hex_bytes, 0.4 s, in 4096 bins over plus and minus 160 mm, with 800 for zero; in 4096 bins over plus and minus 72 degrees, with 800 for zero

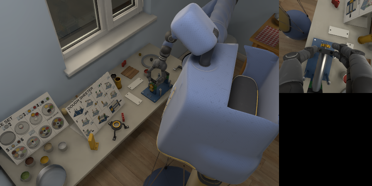R 116 1357 1266, -30 90 -32, -84 -10 53, 46, tips 0 -36 177, 15 29 177, -15 37 179. Base. Camera 1523, 0 77 64, 100 0 0

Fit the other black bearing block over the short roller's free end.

7FE7FD81B800800800CB38007F480080080F7FF800800800800800800
